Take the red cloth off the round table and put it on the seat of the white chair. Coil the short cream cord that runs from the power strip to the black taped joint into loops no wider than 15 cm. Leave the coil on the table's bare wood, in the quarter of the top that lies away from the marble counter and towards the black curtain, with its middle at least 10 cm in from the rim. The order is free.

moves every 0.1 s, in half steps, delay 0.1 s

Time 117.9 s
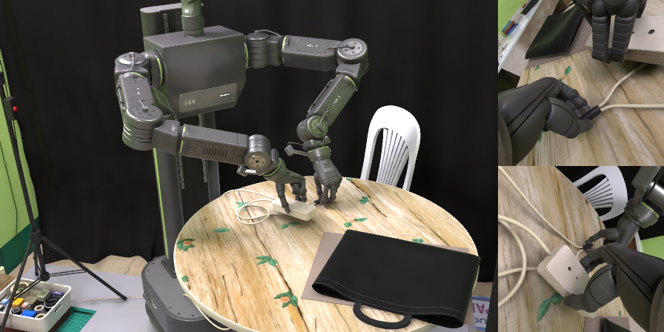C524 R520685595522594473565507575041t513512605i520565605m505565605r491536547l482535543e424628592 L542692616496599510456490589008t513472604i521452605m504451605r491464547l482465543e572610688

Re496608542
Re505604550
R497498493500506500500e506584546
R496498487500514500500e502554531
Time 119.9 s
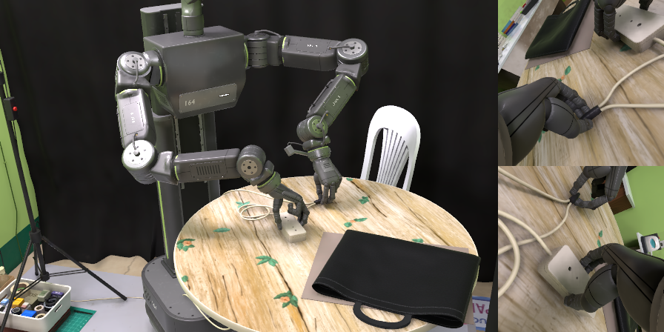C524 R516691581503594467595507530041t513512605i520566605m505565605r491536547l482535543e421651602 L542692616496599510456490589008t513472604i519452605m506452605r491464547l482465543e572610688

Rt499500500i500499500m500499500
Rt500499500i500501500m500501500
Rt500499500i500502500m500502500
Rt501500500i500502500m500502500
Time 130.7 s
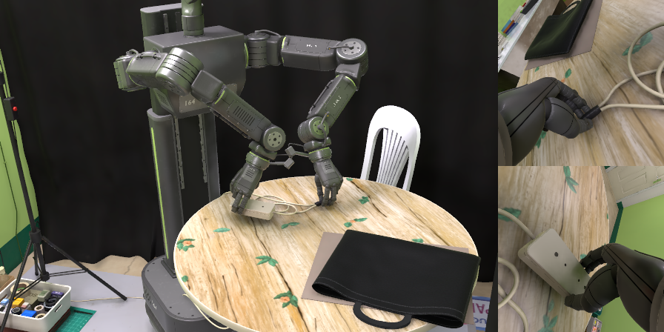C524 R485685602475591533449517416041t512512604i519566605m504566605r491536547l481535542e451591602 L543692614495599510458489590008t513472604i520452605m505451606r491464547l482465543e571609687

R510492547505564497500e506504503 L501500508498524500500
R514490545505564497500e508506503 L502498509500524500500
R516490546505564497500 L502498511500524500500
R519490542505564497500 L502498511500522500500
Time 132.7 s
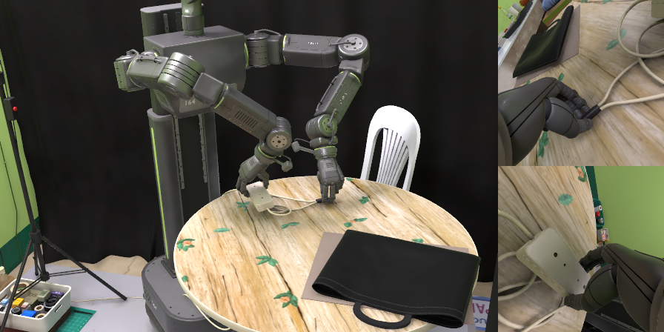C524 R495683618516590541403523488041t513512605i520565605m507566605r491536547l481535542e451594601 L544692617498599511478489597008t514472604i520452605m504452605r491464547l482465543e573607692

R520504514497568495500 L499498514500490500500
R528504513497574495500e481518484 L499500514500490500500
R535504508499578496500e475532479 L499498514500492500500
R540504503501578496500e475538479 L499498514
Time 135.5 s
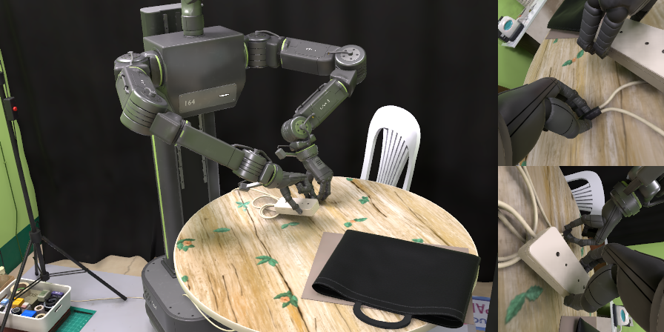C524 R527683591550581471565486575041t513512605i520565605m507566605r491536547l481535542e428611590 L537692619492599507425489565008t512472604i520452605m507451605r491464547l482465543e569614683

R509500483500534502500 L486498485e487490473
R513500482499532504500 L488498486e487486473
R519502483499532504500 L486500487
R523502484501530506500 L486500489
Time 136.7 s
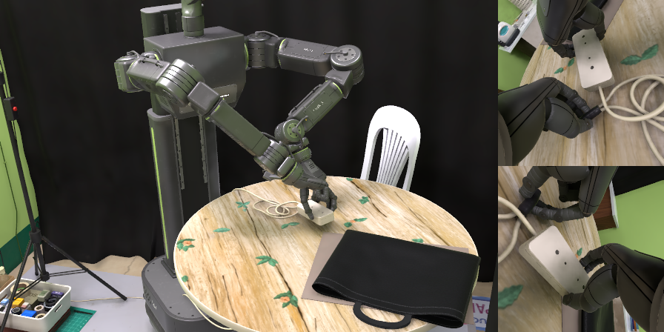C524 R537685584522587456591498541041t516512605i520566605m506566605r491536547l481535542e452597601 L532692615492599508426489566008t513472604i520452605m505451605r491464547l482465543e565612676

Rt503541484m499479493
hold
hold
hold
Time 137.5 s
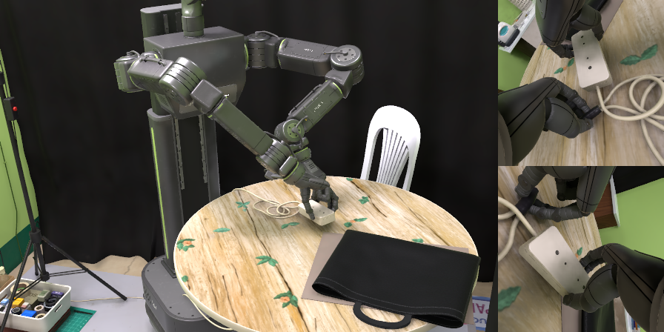C524 R537685584522587455591498541041t515512605i520566605m505566605r491536547l481535542e452597602 L532692615492599508426489566008t513472604i520452605m505451605r491464547l482465543e566612676

R482492499491508502500 L503500527498496498500
R476492500489508502500e498480502 L506500534
R474494499489508502500t501541484e492482499 L504500531
R476496498491506502500e494490497 L496500520500504500500
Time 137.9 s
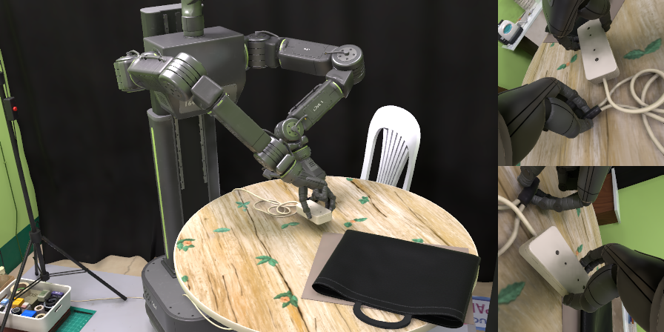C524 R534684583519585450593501537041t514512605i520566605m505566605r491536547l481535542e452594602 L533692619493600506425490565008t514472604i520452605m505451605r491464547l482465543e567612679

R481500494495504503500e494496497 L486500508500512500500
R487500494e494500497 L475500502500524500500
R489500494500498502500e495504495 L466500498500536500500
R491500494502498502500e495506495 L458500496500544500500
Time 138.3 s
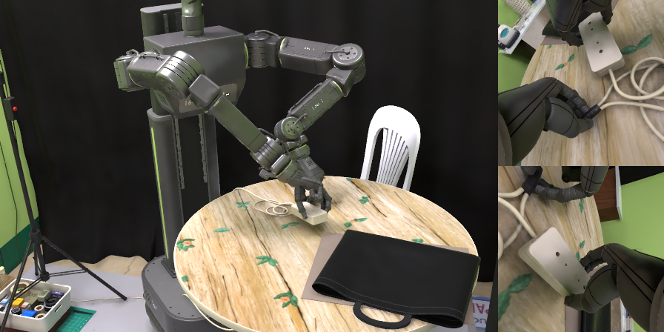C524 R532684582517584448593503536041t513513604i520566605m505566605r491536547l481535542e451593601 L529692620494600507435490575007t515472604i520451605m505452605r491464547l482465543e567611679

R491500494502498502500e494502497 L454500496500546500500t501479492i498512495m500508496
R491502496502498502500 L456500496500540500500
R490502498502498502500 L462500499500530500500
R489502504504496503500 L471500503500516500500
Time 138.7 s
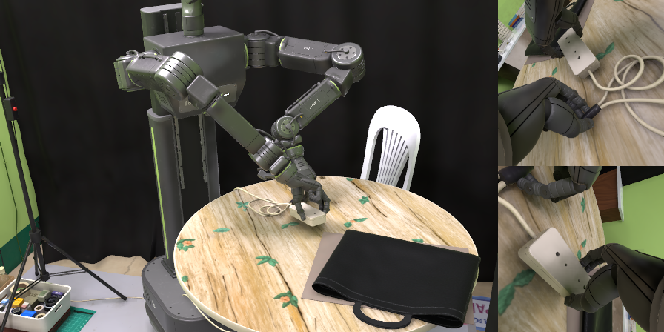C524 R531685581517585449593504537041t513513604i520566605m505566605r491536547l481535542e450593601 L523692619496600509451490586007t515472604i520452605m506452605r491464547l482465543e566611678

R488502512503496505500 L479500506500502500500
R486504522505494505500 L486500512500486500500
R484504530507494505500 L487500516500476500500
R483506536509494506500 L490500519500468500500e490512486
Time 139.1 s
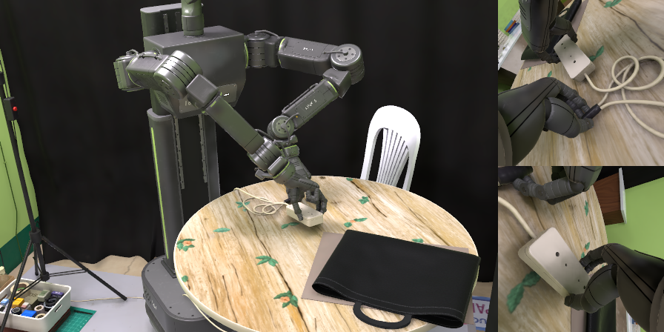C524 R529686584516586452592506540041t513513604i520566605m505566605r491536547l481535542e449592601 L521692620495600508448490585008t514472604i520452605m506452605r491464547l482465543e566612676

R483506538509494506500 L490500519500464500500e488500479
R483506538509494508500 L492500519500462500500e483490472
R485506536509494508500 L492500519500460500500e479484468
R485506536509494508500 L492500519500460500500e478476465
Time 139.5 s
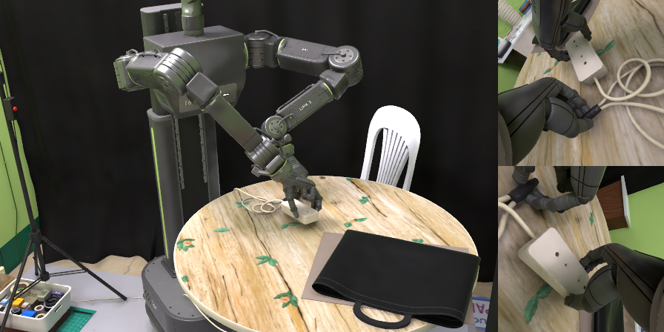C524 R526687590514589457590507543041t512513604i520566605m505566605r491536547l481535542e450590602 L519692623493600507432490572008t514472604i520452605m506452605r491464547l482465543e563611673

R486504532509494506500 L495500517500462500500t501479492i498511496e474478465
R489502524 L496500513500472500500e480482474
hold
hold
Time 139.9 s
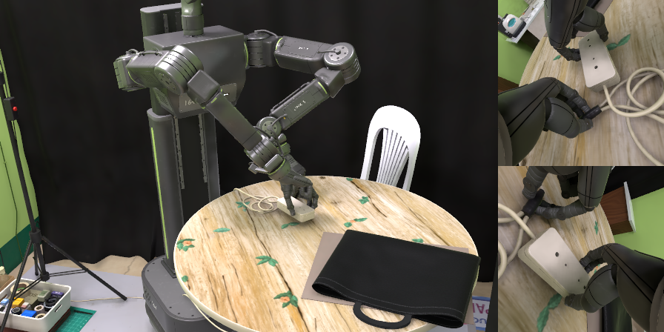C524 R525688594513591461588507546041t512513604i520566605m505566605r491536547l481535542e450590602 L519692625492600505420490559008t513472604i520452605m506451606r491464547l482465543e560608668

hold
hold
R500504500502500502500
R502510498
R505514497504500503500
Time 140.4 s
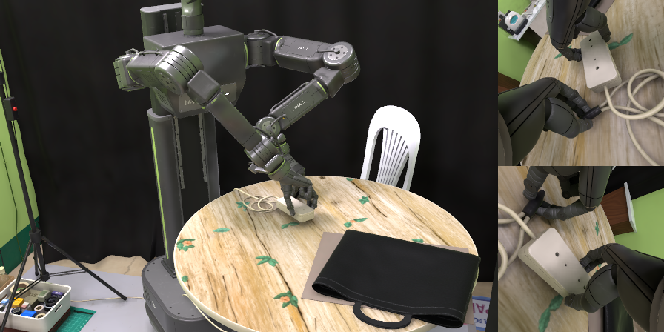C524 R525689594512591461588508546041t512513604i520566605m505566605r491536547l481535542e451590602 L519692625492600506420490559008t513472604i520452605m506451606r491464547l482465543e560608668

R504514499 Lt503480492m498510495
R502508498504500501500t505541484m499478493
R500504502
hold
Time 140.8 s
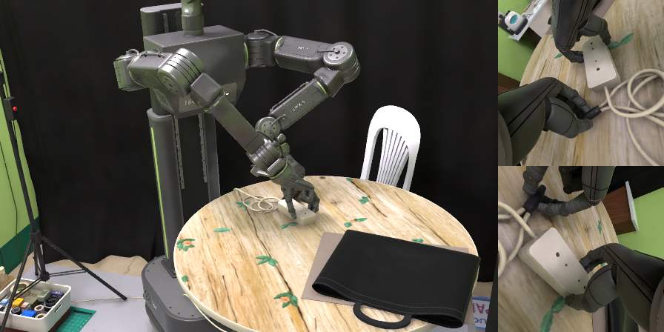C524 R526691594511592463588508546041t513513604i520566605m505566606r491536547l481535542e452592603 L519692625492600506420490559008t513472604i520452605m505451605r491464547l482465543e560608668

hold
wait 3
Lt501489497i499505498m500505498
Re500502500 L500498500t500499500i500501500m500501500e493488493
L500496500t500501500i500499500m500499500e492478490
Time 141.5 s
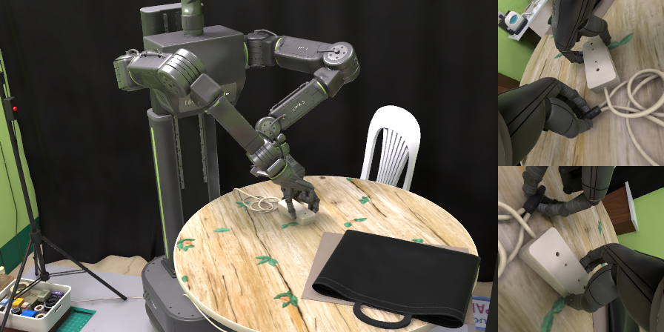C524 R526691594511592463588508546041t513513604i520566605m505566606r491536547l481535542e452592602 L519692626492600506420490559009t513473605i520452606m505451606r491464547l482465543e560607668

Lt500501500i500498500m500498500e488478488
L498496502t500501500i500497500m500498500
L498494502t500502500i500497500m500497500e492476490
L498490502t500507500i500491500m500492500r500500501l500500502e490474490
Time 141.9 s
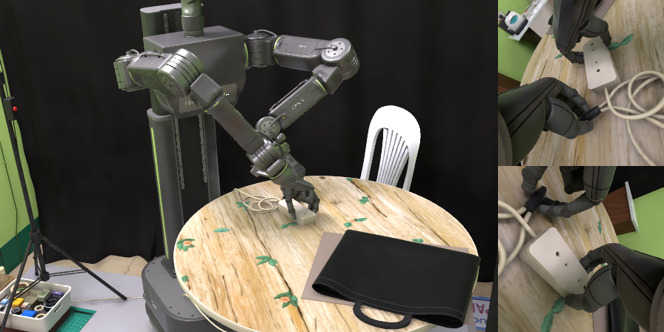C524 R526691594511592463588508546041t513513604i520566605m505566606r491536547l481535542e452592603 L519692626492600506420490559014t512475605i520448606m505448606r491464547l482465543e559604666

L498486502t500510500i500488500m500489500r500502505l500501503e488472490
L499472504l500502505e494468499
L501456506r500500502e493448503
L500436510r500500502l500500502e494430509
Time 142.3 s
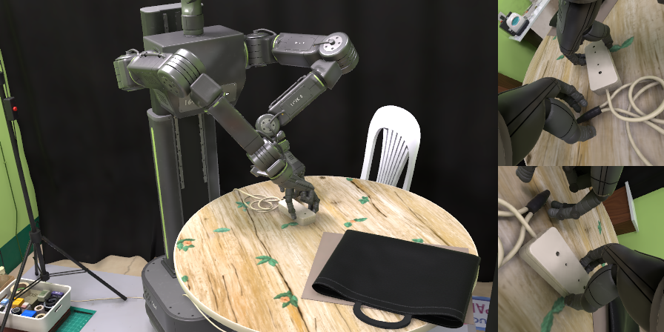C524 R526691594511592463588508546041t513513604i520566605m505566606r491536547l481535542e452592602 L519688626492600505420490559034t512484605i521437606m505437606r491466552l481467548e557598666

L502426513r501501502l501500501e497426518
L501432514i499500500r500501503l501500501e502438523
L502444513r500500502l501500501
L501464508l500500501
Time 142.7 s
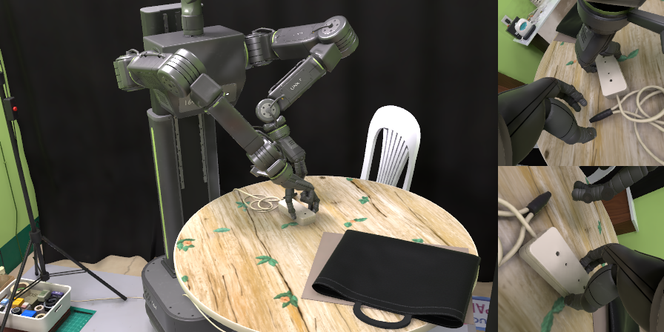C524 R526691594511592463588508546041t513513604i520566605m505566606r491536547l481535542e452592602 L519677628492600505420490559035t512485605i520437606m505437606r492467555l482467549e557587669

L501480504l500500501
hold
hold
hold
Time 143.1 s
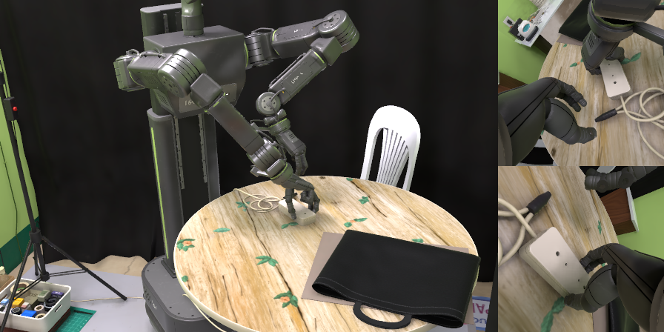C524 R526691594511592463588508546041t513513604i520566605m505566606r491536547l481535542e452592603 L520675628492599506420490559035t512485605i520437606m505437606r492466555l482467550e558585670

Rt502532490i499483496m500483495 L501494504
Rt500512498i500494499m500494499 L504490509
Rt500499500i500501500m500501500 L509482516
R498498500t500499500i500502500e496506497 L514476521
R498496500t500499500i500502500m500502500e498506498 L520468526
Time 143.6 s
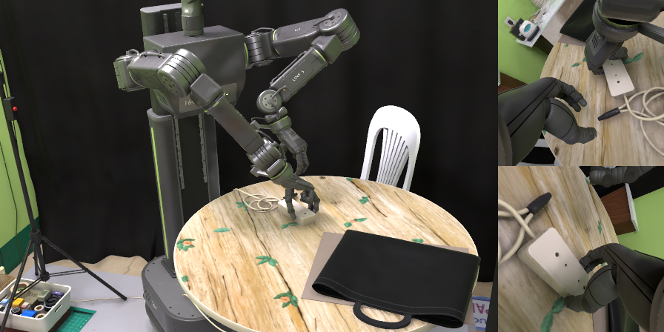C524 R526691594511592463588508546045t513509604i520567605m505568606r491536547l481535542e452592602 L521673630492600506420490559035t512485605i520437606m505437606r492466555l482467550e559584673

Rt500499500i500502500m500502500e498500500 L523462529
R498492502t500495500i500505500m500505500r500499501l500500501 L524460533
R498484502t500491500i500510500m500510500 L526458533
R498466502498502500500t500489500i499513500m500512500r500500504l500499503e494480501 L525462531
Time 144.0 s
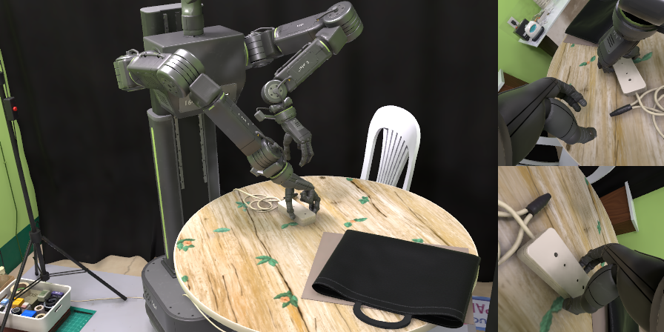C524 R526689594511592463588508546056t513505605i521573605m505574606r491535548l481535543e451591602 L525666635492600505420490559035t512485605i520437606m505437606r492466555l482467550e563580682

R494448499t500493500i499508500m500508500r500499503l501498505e468478486 L521466528
R482422497500500500500t500497500i500502500m500502500r500499506e437478468 L516474521
R469404494l501500501e408478457 L509480516
R448394493t500501500i500499500r500500504l500500501e387480453 L504486509
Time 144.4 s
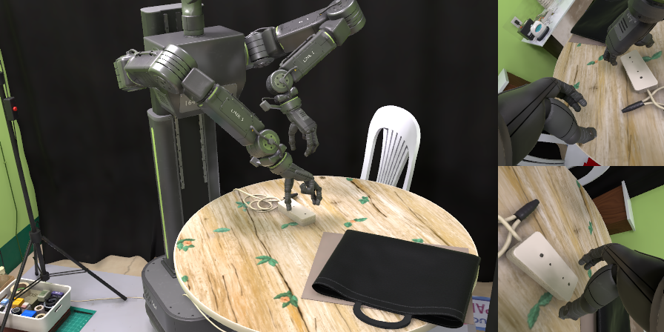C524 R524679593511592463589508545070t513498605i520581606m505581606r491534553l482533548e443587598 L529662639492599505420490559035t512485605i520437606m505437606r492466555l482467550e566577689

R433394486l500500501e376486455
R425406478l501499502
R423422476l501500501
R433444478l500500501
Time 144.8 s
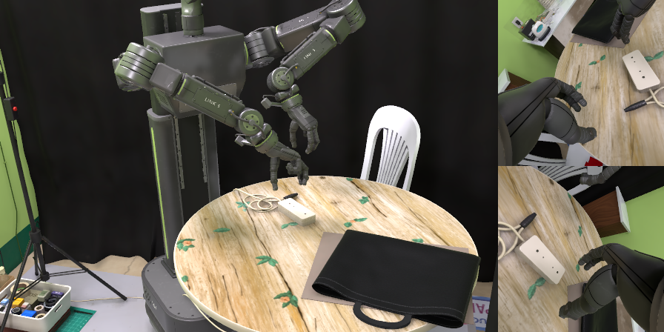C524 R513663590512592463588507546069t513499605i520580606m505580606r491534556l482533549e424583592 L529661639492599506420490559035t512485605i520437606m505437606r492466555l482467550e566577690

R446462484l500500501
R465478490
hold
hold
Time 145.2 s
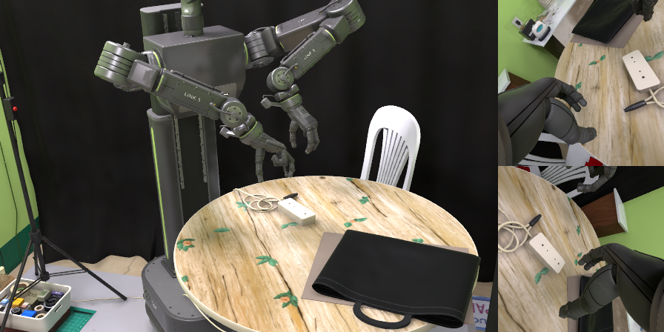C524 R507658587512592463588507546069t513499605i520580606m505580606r491534556l482533550e415582592 L529661639492600506420490559035t512485605i520437606m505437606r492466555l482467550e566577690

hold
hold
hold
hold
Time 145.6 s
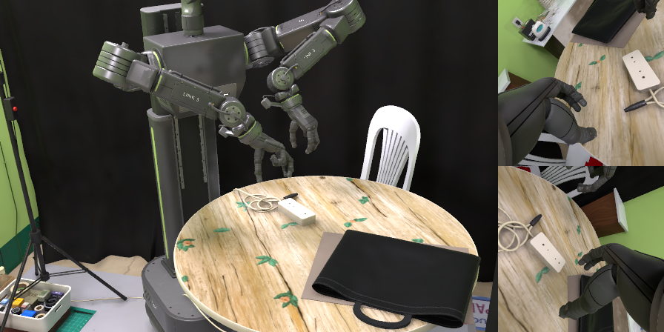C524 R506658587511592463588507546069t513499605i520580606m505580606r491534556l482533550e415582591 L529661639492600506420490559035t512485605i520437606m505437606r492466555l482467550e566577690

hold
hold
hold
hold
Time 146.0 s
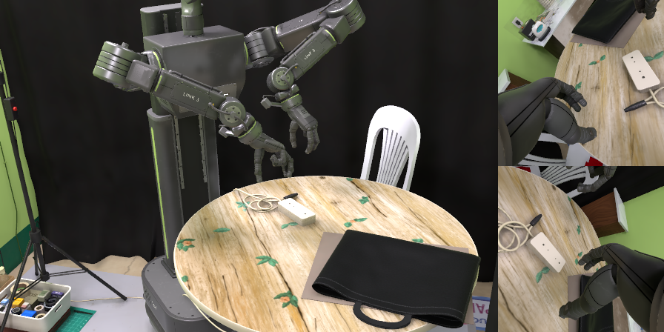C524 R506658587511592463588508546069t513499605i520580606m505580606r491534556l482533550e415582591 L529661639492600506420490559035t512485605i520437606m505437606r492466555l482467550e566577690

done
